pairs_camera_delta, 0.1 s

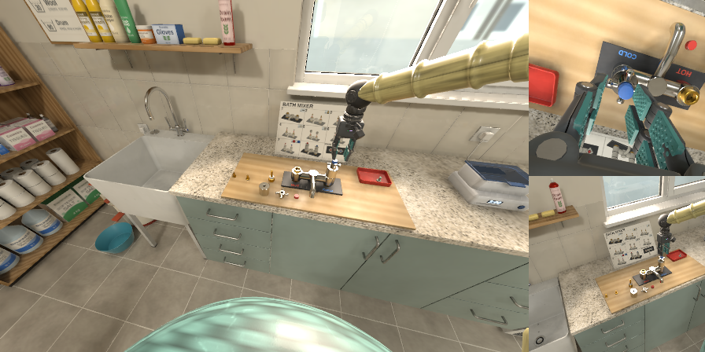R 313 -92 727, 1 75 66, -98 -13 16, 36. Base. Camera 611, 0 -75 -66

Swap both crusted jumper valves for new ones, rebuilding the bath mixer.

position x=-14 y=+4 z=-1 rotation rx=-0.1 ry=-0.2 rz=+0.4 | base forward=+0 left=+0 turn_left=+0.0
